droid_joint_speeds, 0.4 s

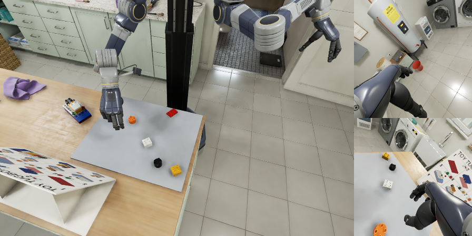R joints 47 42 -54 105 31 -89 13, 522 -216 103, 0 0 -100, 99 15 0, 45, tips 15 17 124, 23 77 125, 6 77 125, -10 40 66, -22 39 60. L joints 22 99 73 106 -67 -95 -74, 242 590 260, 0 0 -100, -62 -78 -1, 96, tips 15 12 123, 21 -106 124, 4 -106 125, -13 -107 122, -28 -104 102. Torso joints 588. Base. Camera 1008 10 702, -65 0 -76, -3 100 2

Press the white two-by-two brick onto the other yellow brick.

[-0.50, 0.21, -0.01, -0.48, 0.29, 0.32, -0.34, 0.53, 0.000, 0.000, 0.000, 0.000, 0.000, 0.000, 0.000, 0.000, 0.000, 0.000, 0.000, 0.000, 0.000, 0.000, 0.000, 0.00, 0.00, 0.00, 0.00, 0.00, 0.00, 0.00, 0.00, 0.000, 0.000, 0.000, 0.000, 0.000, 0.000, 0.000, 0.000, 0.000, 0.000, 0.000, 0.000, 0.000, 0.000, 0.000, 0.000, 0.000, 0.000, 0.000]
